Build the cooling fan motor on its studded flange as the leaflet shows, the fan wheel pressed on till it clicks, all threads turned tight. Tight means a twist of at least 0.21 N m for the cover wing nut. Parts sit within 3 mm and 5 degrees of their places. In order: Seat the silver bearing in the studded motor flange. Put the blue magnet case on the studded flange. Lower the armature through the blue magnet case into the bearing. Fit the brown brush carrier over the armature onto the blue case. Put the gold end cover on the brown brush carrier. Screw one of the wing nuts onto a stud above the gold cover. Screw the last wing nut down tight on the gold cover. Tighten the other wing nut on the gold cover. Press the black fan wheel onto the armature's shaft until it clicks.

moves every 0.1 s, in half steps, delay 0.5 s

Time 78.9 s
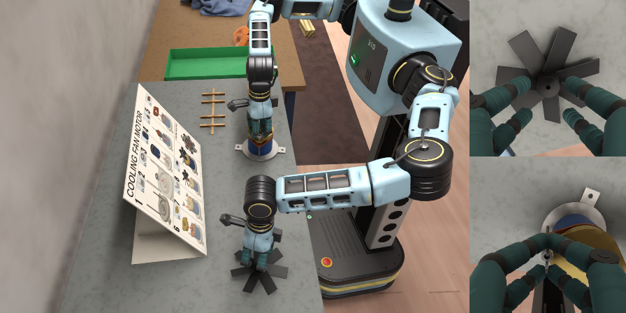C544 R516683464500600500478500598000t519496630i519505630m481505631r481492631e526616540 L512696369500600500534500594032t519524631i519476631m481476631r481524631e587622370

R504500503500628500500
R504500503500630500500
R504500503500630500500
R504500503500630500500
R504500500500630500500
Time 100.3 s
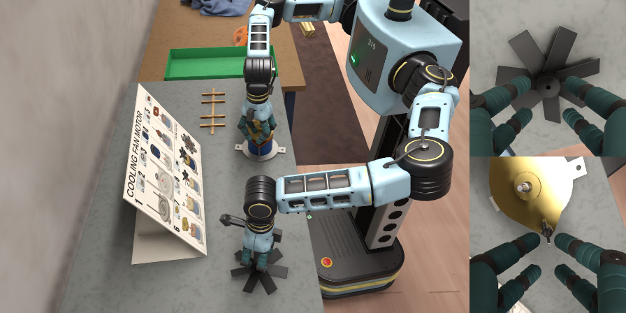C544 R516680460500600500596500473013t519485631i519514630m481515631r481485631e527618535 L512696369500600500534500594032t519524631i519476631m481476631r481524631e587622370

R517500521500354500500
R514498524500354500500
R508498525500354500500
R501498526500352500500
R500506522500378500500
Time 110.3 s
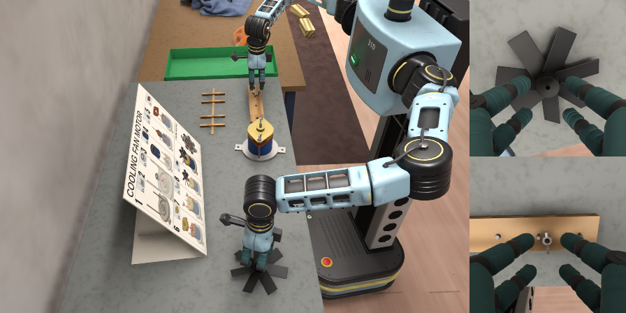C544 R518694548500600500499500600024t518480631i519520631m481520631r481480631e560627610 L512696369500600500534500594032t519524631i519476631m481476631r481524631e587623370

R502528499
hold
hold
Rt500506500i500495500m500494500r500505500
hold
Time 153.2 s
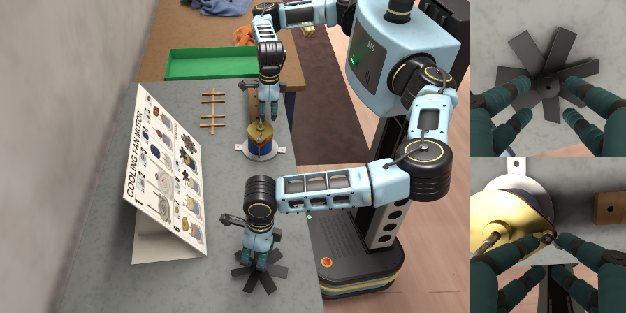C544 R525685489500600500504500600016t517485631i519517631m481511630r481489630e528640565 L512696369500600500534500594032t519524631i519476631m481476631r481524631e587623370

R501442493498466501500m500500501r500501500
R496424464500478500500t500499500i500498499m500503500r500498500e486450462
R490426429500478500500m500502501e483440424
R484452394500474500500m500502500e486446389
R483486377500474500500
R487522404498480501500
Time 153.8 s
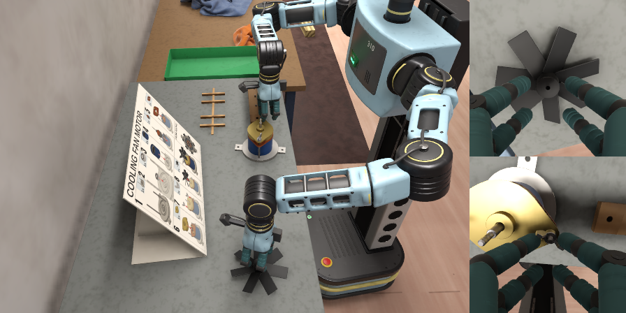C544 R525683489500600500481500598015t518486631i519517632m481513630r481487630e527637564 L512696369500600500534500594032t519524631i519476631m481476631r481524631e588623370

R494544445
R499540480
R502526499
hold
hold
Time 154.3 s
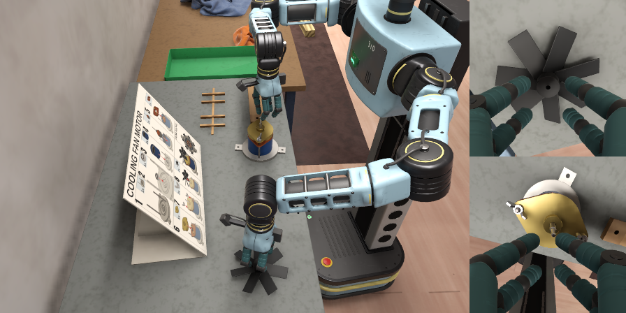C544 R522672471501600501464500593014t518485631i519515631m481515631r481486631e525629545 L512696369500600500534500594032t519524631i519476631m481476631r481524631e588624370

R500500500500500500500
hold
hold
hold
R504510503
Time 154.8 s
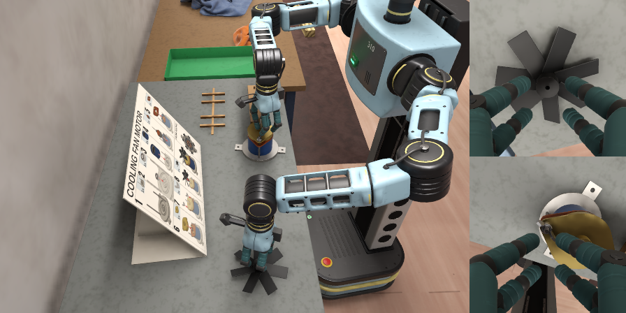C544 R521678466500600500461500592014t518485631i519515631m481515631r481485631e526631543 L512696369500600500534500594032t519524631i519476631m481476631r481524631e588624370

R504522503
R504530503
R503528501500506500500
R503522496500536500500
R505516491500570500500
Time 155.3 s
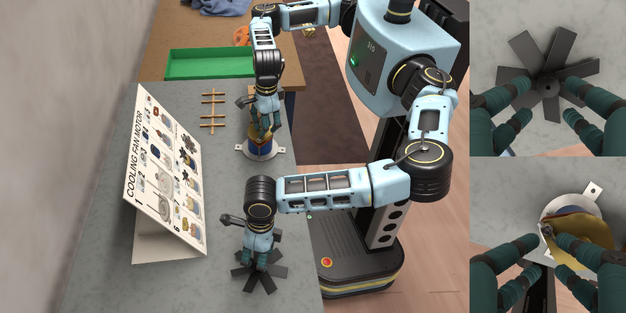C544 R521679466500600500461500592014t518485631i519515631m481515631r481485631e526631543 L512696369500600500534500594032t519524631i519476631m481476631r481524631e588624370

R505510487500596500500
R504504485500608500500
R499500485500612500500
R497500484500612500500
R495500485500608500500t501501500i500499500
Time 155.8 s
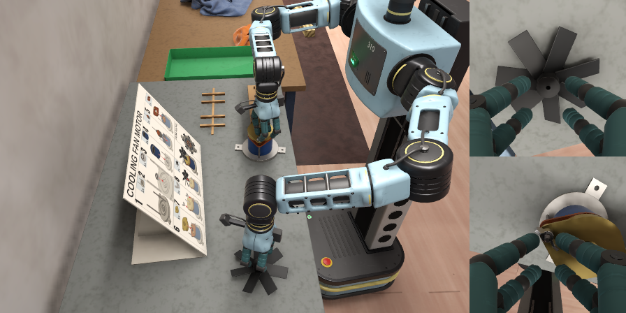C544 R521684465500600500477500597014t518485631i519515631m481515631r481485631e526634542 L512696369500600500534500594032t519524631i519476631m481476631r481524631e588624370

R494500487500604500500
R491500491500600500500
R489500492500598500500i500498500
R488500494500598500500e505512487
R487500495498598501500
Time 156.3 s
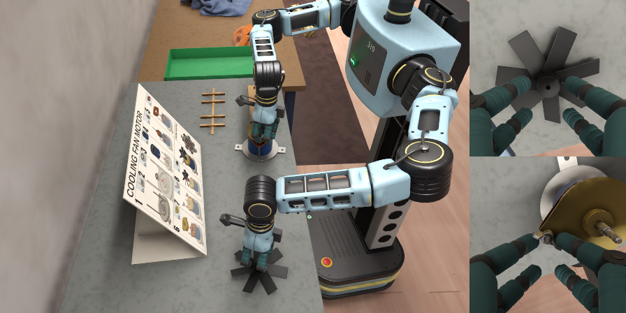C544 R521685462500600500553500585015t518485631i519516631m481515631r481485631e527635538 L512696369500600500534500594032t519524631i519476631m481476631r481524631e588624370

R486502498498600501500i500498500
R487502500500594500500
R491500500500568500500
Ri500497500
hold
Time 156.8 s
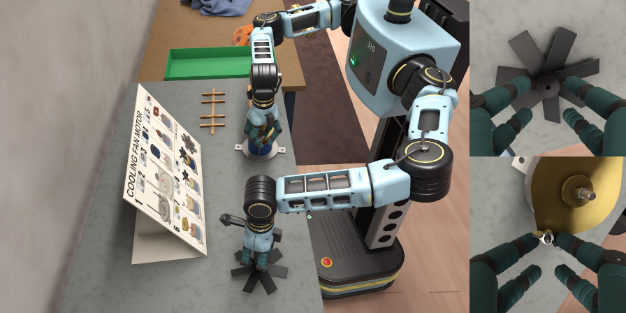C544 R518685460500600500596499529015t519484631i519516631m481515631r481485631e527636536 L513696369500600500534500594032t519524631i519476631m481476631r481524631e587623370

hold
Rt500502499
R501502502
R497502504500516500500
R493500503500548500500i500498499
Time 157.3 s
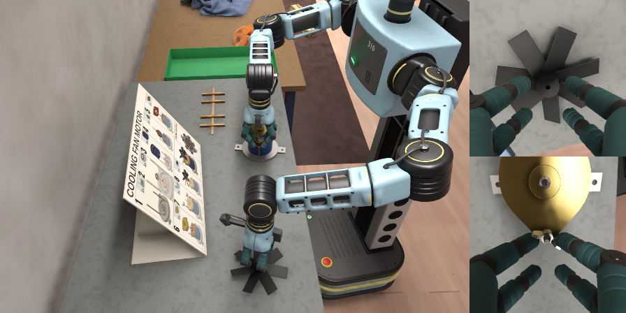C544 R516685459500600500599500485015t519484631i519515632m481515631r481485631e528637535 L513696369500600500534500594032t519524631i519476631m481476631r481524631e587623370

R491500504500558500500
R493500503500544500500
hold
Rt501503500i500497499
hold
hold
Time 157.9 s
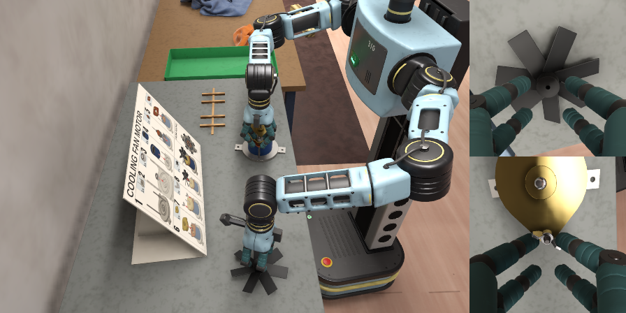C544 R516685460501600500596499471015t518484631i519515632m481515631r481485631e528637535 L513696369500600500534500594032t519524631i519476631m481476631r481524631e587623370

hold
R495500504499530503500
R492500506499556503500t500502499
R492502506498554501500
R495502504500532500500i500496499
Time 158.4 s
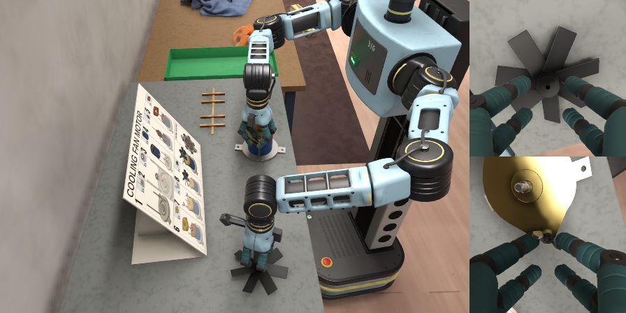C544 R515685460501600500591499458014t519485631i519516631m481515631r481485631e528638535 L513696369500600500534500594032t519524631i519476631m481476631r481524631e587623370

hold
R501500502500504500500
hold
Ri500496498
hold
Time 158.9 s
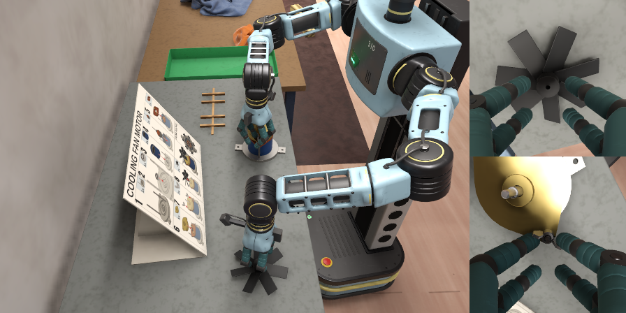C544 R514685461500600500578500437015t519485631i519516631m481515631r481485631e528638536 L513696369500600500534500594032t519524631i519476631m481476631r481524631e587623370

R497500504500516500500
R495500507500542500500
R493500508500552500500i500495499
R496500506498540501500t501503499
R497500504
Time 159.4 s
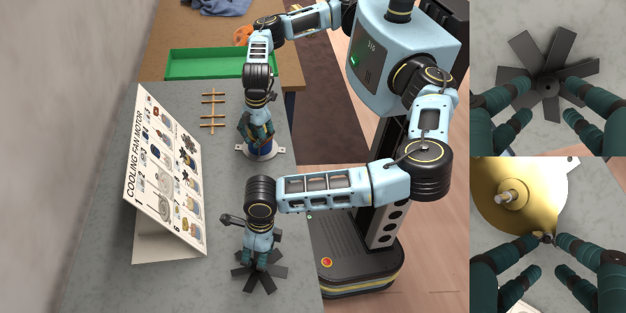C544 R514685461500600500576500435014t518485631i519516631m481515631r481485631e528638536 L513696369500600500534500594032t519524631i519476631m481476631r481524631e587623370

hold
hold
hold
R496500506500530500500
R496500511500556500500
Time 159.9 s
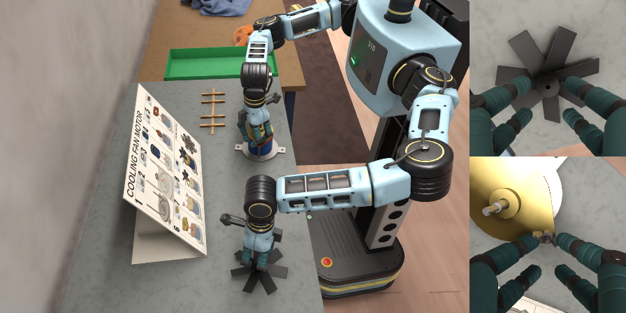C544 R513685461500600500557500418014t519485631i519515631m481515631r481485631e528639536 L513696369500600500534500594032t519524631i519476631m481476631r481524631e587623370

R496500511500554500500i500495499
hold
hold
hold
hold
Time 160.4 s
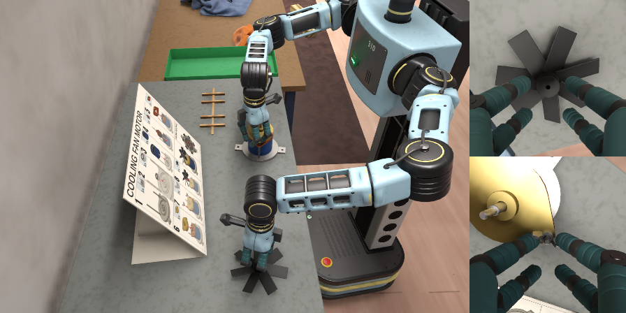C544 R513685462501600500545499411014t519485631i519515631m481515631r481485631e528639537 L513696369500600500534500594032t519524631i519476631m481476631r481524631e587623370

R498500505501522502500
R498500510501542502500
R498502510500540500500
hold
R500502504500510500500
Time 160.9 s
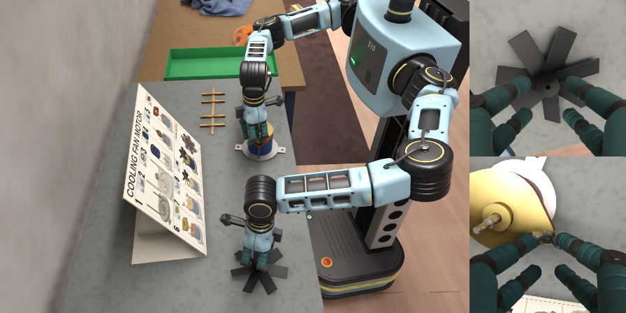C544 R512685463501600500533499406014t519485631i519515631m481515631r481485631e527640537 L513696369500600500534500594032t519524631i519476631m481476631r481524631e587623370

R499500503i500494498
Rt500504498
hold
R502496499500476500500
R503486492500430500500
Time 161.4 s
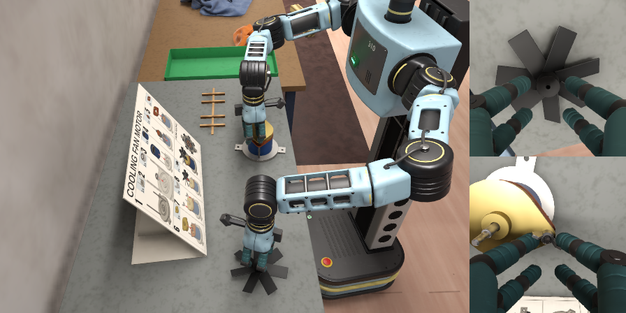C544 R512685463500600500514500401015t519485631i519515631m481515631r481485631e527640538 L513696369500600500534500594032t519524631i519476631m481476631r481524631e587623370

R506478486500388500500t501503499
R513472485498364501500
R520476486498356501500t500499501
R523486489498354501500t500497501i500501500
R525492492500354500500i500504501
R526498499501354502500t500498501
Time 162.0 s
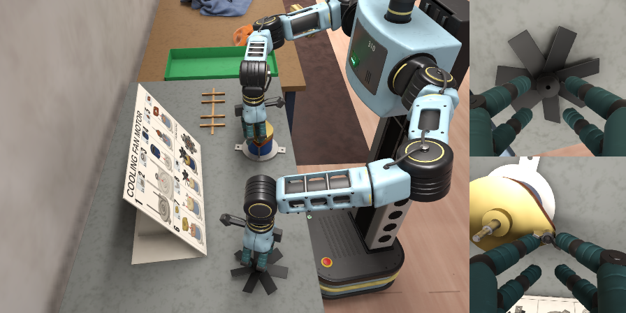C544 R512684463501600500535500406011t518487630i519514631m481515631r481485631e527638537 L512696369500600500534500594032t519524631i519476631m481476631r481524631e587623370

R526498503500354500500e500498504
R525498510498352501500i500502501e498502510
R522498514500352500500
R519500517500352500500
R517500521500354500500
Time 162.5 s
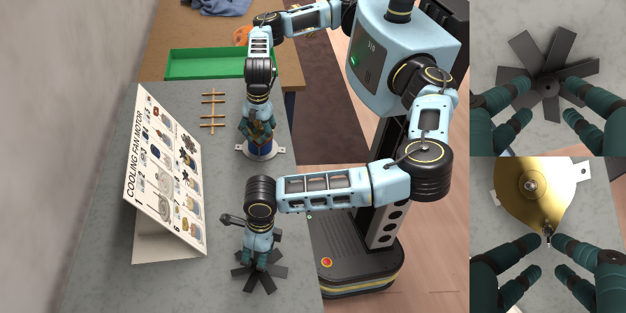C544 R516681460500600500598500483011t519485630i519512630m481515631r481485631e527634535 L512696369500600500534500594032t519524631i519476631m481476631r481524631e587623370

R512500525500354500500
R509498527500354500500
R502498528500352500500
R500506522500378500500
R498520514500424500500
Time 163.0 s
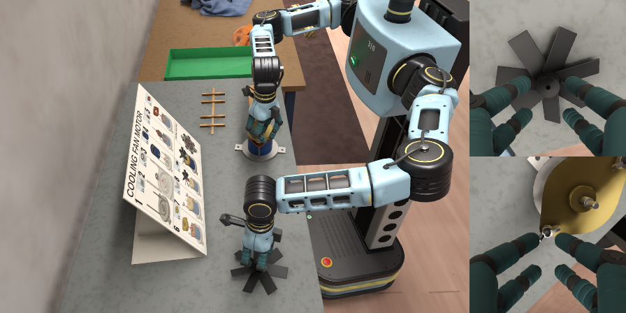C544 R520681461500600500562500578014t519485631i519515631m481515631r481485631e527634538 L512696369500600500534500594032t519524631i519476631m481476631r481524631e587623370

R502526504500482500500
R505524496500534500500
R505514491500568500500
R504508489500584500500
R502504490500574500500
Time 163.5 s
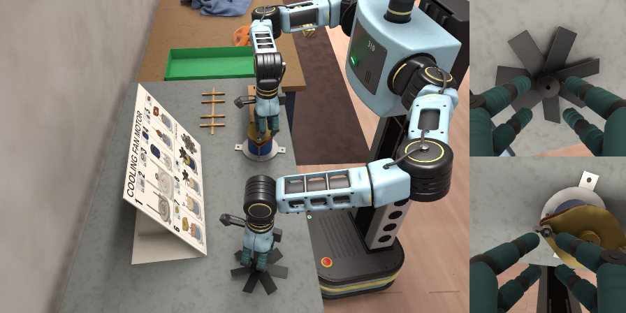C544 R521681466500600500469500595014t519485631i519515631m481515631r481485631e526633543 L512696369500600500534500594032t519524631i519476631m481476631r481524631e587623370

R502502495500548500500
hold
Rt501502499
Ri500498499
hold
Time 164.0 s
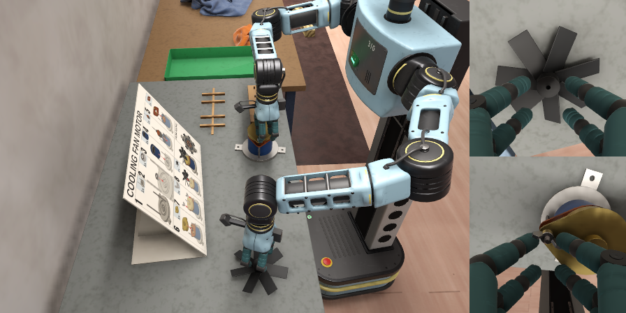C544 R522685464500600500497500600016t518484631i519516631m481515631r481485631e526635541 L513696369500600500534500594032t519524631i519476631m481476631r481524631e587623370

R504502503499498498500t501502500 L501502502
R502500504499476498500i500497499 L504518503
R502494504500452500500t501501500m500499500 L505536502501500502500
R503472501498454501500t501504499i500493498m500494498r500506499 L505544502
R499446503t500507497i500488496m500488496r500511496 L503540501t500494500i500506500m500505500r500494500
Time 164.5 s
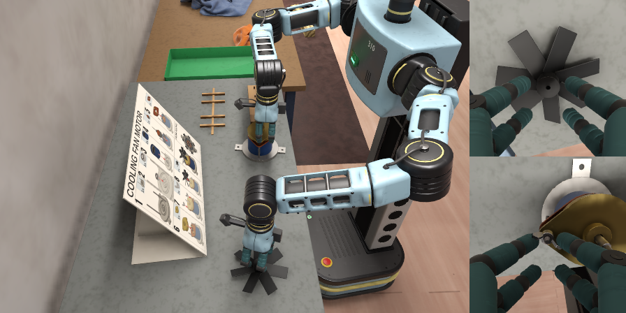C544 R521685464500600500512500599016t518484631i519516631m481515631r481485631e526635540 L512696369500600500534500594032t519524631i519476631m481476631r481524631e587623370

R489424514t500505498i500491497m500491497r500508497 L503526501
R471418532500498500500t500497501i500503501m500504501r500496501 L504512503500500500500m500505500
R441436562r500492503 Lt500494500i500506500m500505500r500494500
R413458586 L502498504t500494500i500505500m500505500r500494500
R395476604 Li500506500m500505500
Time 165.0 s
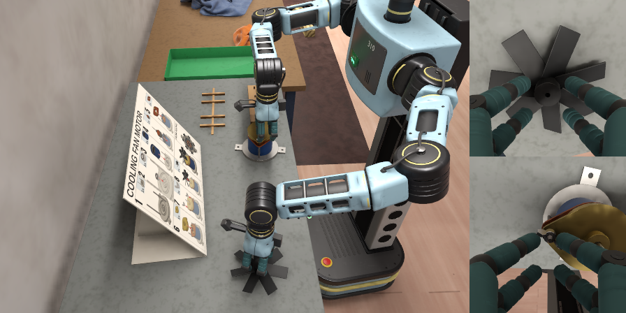C544 R521681464500600500489500599008t519488630i519512630m481511630r481489630e526633540 L513702369500600500534500594031t519523631i519477631m481477631r481523631e587625370

R387484610m500502501 Lt500494500i500506500m500505500r500494500
R388486612 Lt500494500i500506500m500505500r500494500
R388486612 Lt500494500i500506500m500505500r500494500
R391484610 Lt500494500i500501500m500505500r500500499
R394486607 Lt500494499i500500499m500506499
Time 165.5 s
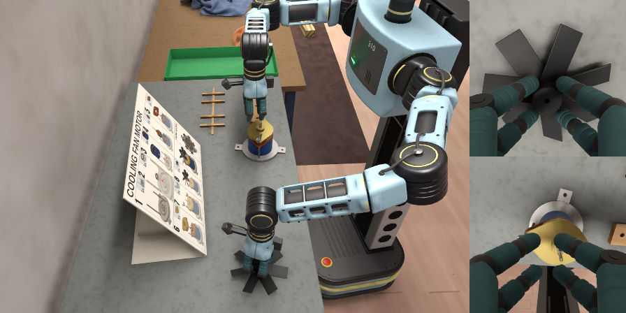C544 R508669476500600499488501599013t519485631i519514631m481514630r481486631e525627550 L513704369500600500534500594013t519514631i519485631m481484631r481515631e586626371

R410488590 Lm500506499
R431490569 Lm500507499
R460494541 Lt500495498i500507498m500505498r500496499
Lt499491495i500515494m500513493r500488495
Lt499486493i500522490m500519489r500481491
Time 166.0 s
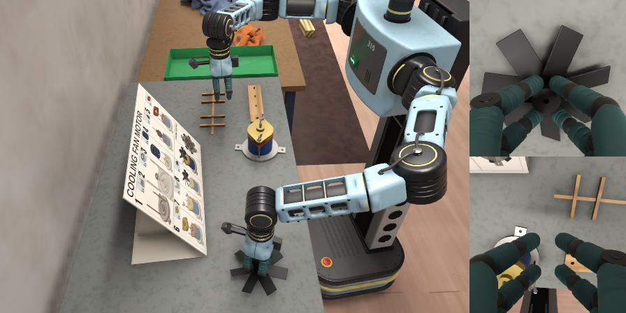C544 R485666499501600499488501599013t519485631i519515631m481515631r481485631e526625562 L513704369500600500534500594004t519508632i519488632m481489632r481512631e586626371

Lt499485492i500522489m500520489r500481490
Lr500483491
Lt499490495i500515493m500513494r500489495
Lt499495497i500508496m500506497r500495498
Lt499495498i500507497m500505498r500496499
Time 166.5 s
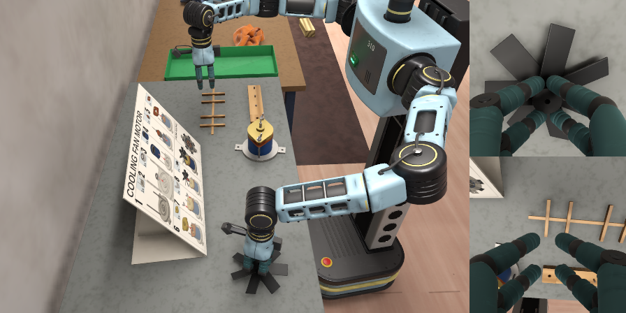C544 R475665508500600499488501599013t519485631i519515631m481515631r481485631e526624564 L513704369500600500534500594000t519505631i519490631m481493630r481508630e587626371

L501494502
L502486504i500509496m500507497r500494498
L503466510t499493497i500511496m500508496r500493497
L505446520t499492496i500512495m500510495r500491496
L507438556t499491496i500513494m500511495r500490496
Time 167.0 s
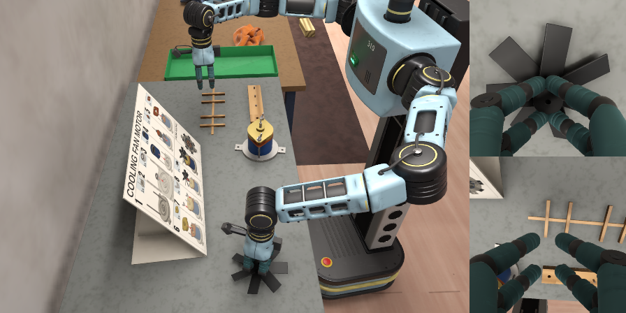C544 R475665508500600500488500599013t519485631i519515631m481515631r481485631e526624564 L513704369500600500534500594000t520505630i519490631m481494630r481508629e587626371

L512438594i500514493m500512494r500489495
L515446624500500500500t499490495i500515492m500513493r500488494
L515448637t499489495i500517492m500514493r500487494e487480506
L515450642t499493497i500512495m500509496r500492497e478478510
L516452643e469476515
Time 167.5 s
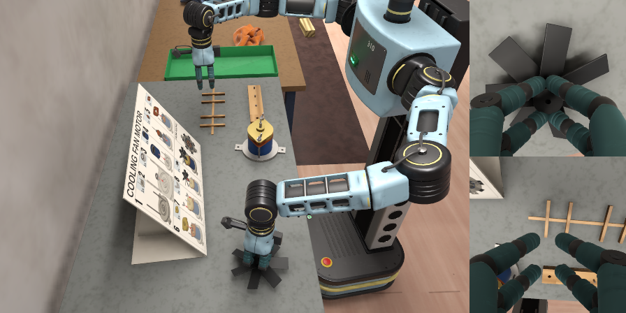C544 R475665508500600500488500599013t519485631i519515631m481515631r481485631e526624564 L513697372499600500534500594000t520505630i519490631m481494630r481508630e588624370

L518454642t499492496i500513494m500510495r500491496e461472521
L518454642501500502500t499491496i500515493m500512494r500489495
L518454642t499490495i500516492m500513493r500488494
L518452642t498489495i500517492m500514493r500487494
L518452642t498488494i500519491m500515492r500486493
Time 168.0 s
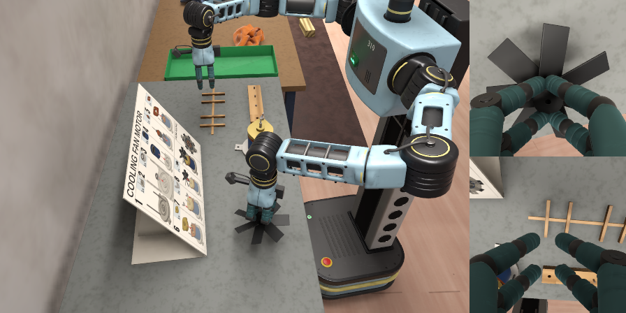C544 R475665508500600500488500599013t519485631i519515631m481515631r481485631e526624564 L516686399499600499534501594000t520504630i519491631m481495630r481507629e587620371

L516452643i500520490m500516491r500485492
L516454643
L518456642e430464571
L517460641e434464579
L516468634
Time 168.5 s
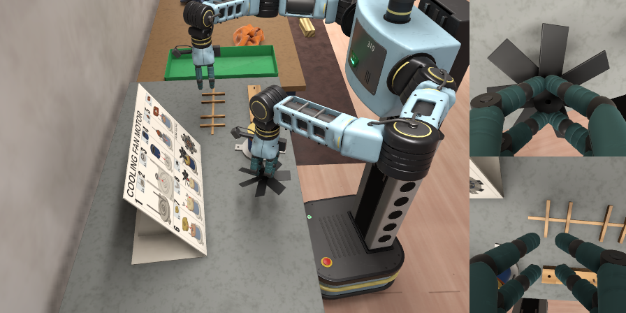C544 R475665508500600500488500599013t519485631i519515631m481515631r481485631e526624564 L519677428498600499534502594000t520504630i519491631m481496629r481506629e577614377

L514486611
L510502582501500502500
L507508548
hold
hold
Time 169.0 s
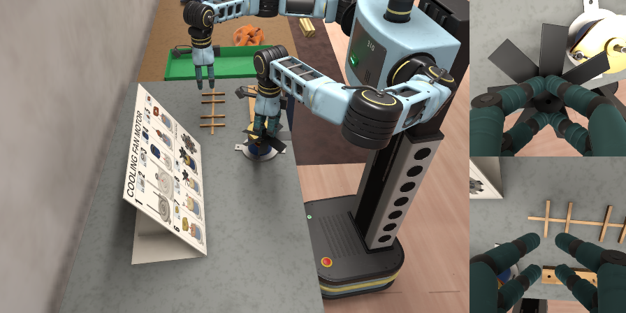C544 R475665508500600500488500599013t519485631i519515631m481515631r481485631e526624564 L522668457498600499534502594000t520504630i519491631m481496629r481506629e563607392

hold
hold
hold
L494500520
L483502539501500502500
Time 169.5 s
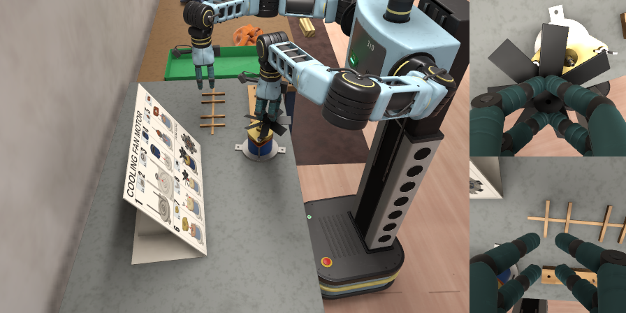C544 R475665508500600500488500599013t519485631i519515631m481515631r481485631e526624564 L523669468497600499534502594000t520504630i519491631m481497629r481506629e558606399

L478504551
L479506548500500504500
L487504533
hold
hold
hold
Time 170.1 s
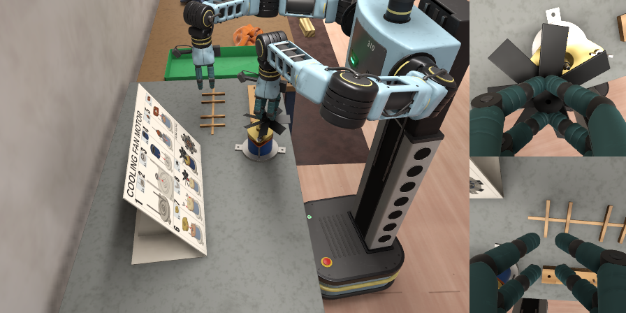C544 R475665508500600500488500599013t519485631i519515631m481515631r481485631e526624564 L521669471497600499534502594000t520504630i519491631m481497629r481506629e555606404

hold
hold
L502504499
L502508499
L502512499
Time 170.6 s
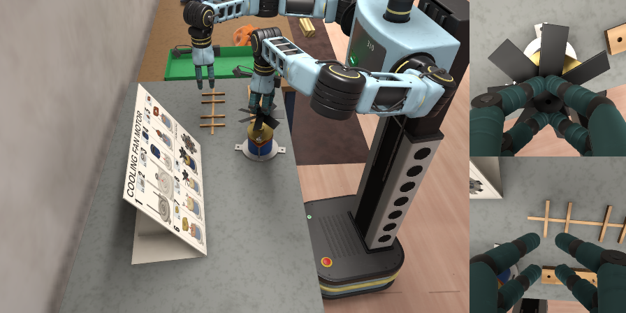C544 R475665508500600500488500599013t519485631i519515631m481515631r481485631e526624564 L519670477496600499534502594000t520504630i519491631m481497629r481506629e553606408

L503512501
L504510500
hold
hold
L502498499
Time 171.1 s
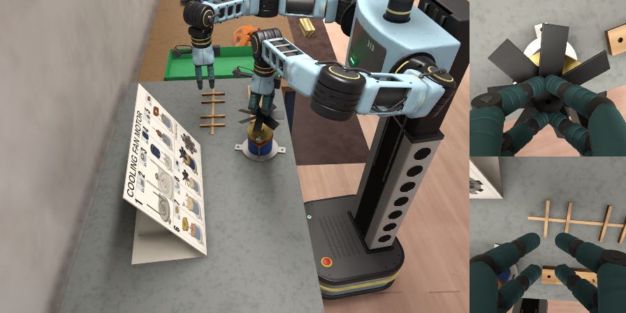C544 R475665508500600500488500599013t519485631i519515631m481515631r481485631e526624564 L518671476495600499534502594000t520504630i519491631m481497629r481506629e553607408

L502498499
hold
L502504499
L502516499
L502524499
L503524501
L503522501
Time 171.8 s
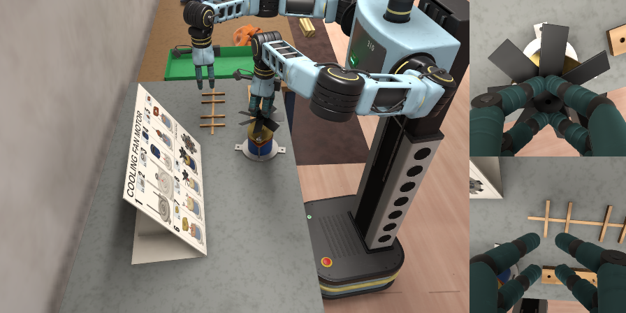C544 R475665508500600500488500599013t519485631i519515631m481515631r481485631e526624564 L519672477495600499534502594000t520504630i519491631m481497629r481506629e553607408

L504522500
L504526498
hold
L502518499t499491496i500514494m500509495r500491496
L502506499t499495498i500508497m500503499r500497499
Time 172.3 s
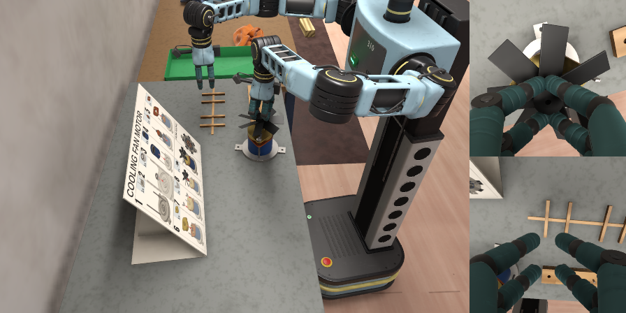C544 R475665508500600500488500599013t519485631i519515631m481515631r481485631e526624564 L518675477495600499534502594000t520504630i519492630m481497629r481505629e552609408

L502500499
R500498500
L504500498i500510496m500506497r500495498
Lt498493497i500511495m500508496r500493497
Li500513495m500509496r500492497
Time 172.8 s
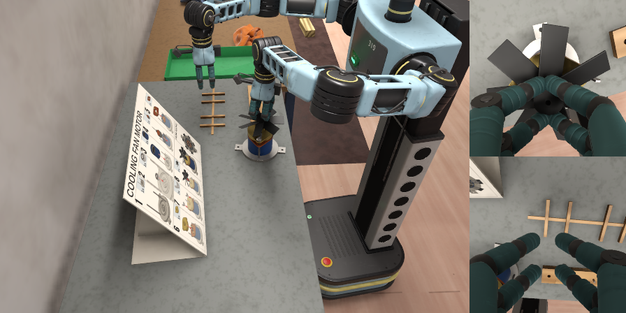C544 R476665508500600500488500599013t519485631i519515631m481515631r481485631e526624564 L519676477495600499534502594000t520503630i519492630m481497629r481505629e552609408

Lt498491496i500514494m500510495r500491496
Li500515493m500511494r500490495
L503496501t498490495i500516492m500512494r500489494
L503492501t498489494i500518491m500513493r500488493
Lt498488494i500519490m500514492r500487493
Li500520490m500515492r500486493
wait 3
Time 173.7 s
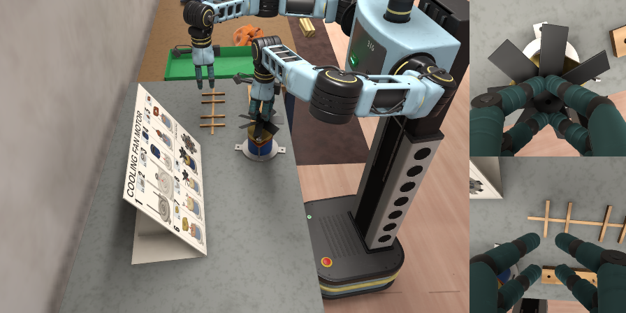C544 R475665508500600500488500599013t519485631i519515631m481515631r481485631e526624564 L519675476495600499534502594000t520504630i519491631m481497629r481506629e552609408

Lt499488493r500485492
Lt499495496i500512493m500507495r500492495
Lt499508499i500498498m500492500r500506500
Lt499517501i500488500m500482502r500515502
Lt499518501i500486501m500481502r500517502
Lt499516501i500486501m500481502r500517502
Lt499507500i500493500m500491500r500509501
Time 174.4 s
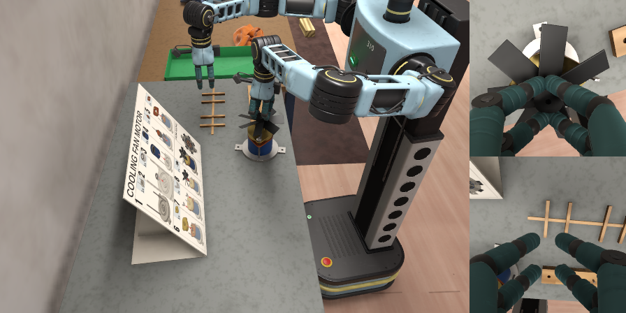C544 R475665508500600500488500599013t519485631i519515631m481515631r481485631e526624564 L518675477496600499534502594000t520503630i519491631m481497629r481505629e552609408

Lt499501500i500498500m500498500r500502500
L501496497r500499500
L503474496t500498500
L507452492e509476496
L526446465499500498500e525472468
